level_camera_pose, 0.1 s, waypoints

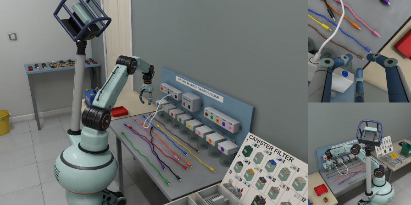R -50 728 1852, -2 100 2, -55 -2 84, 40, tips 0 -28 146, 25 14 146, -24 14 147. Base. Camera 871, 0 37 93, 100 0 0
R488682713498600502445498584040t500500500i500500500m500500500 B500500500

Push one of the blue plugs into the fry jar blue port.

R484692717498600501427498568041i502501500
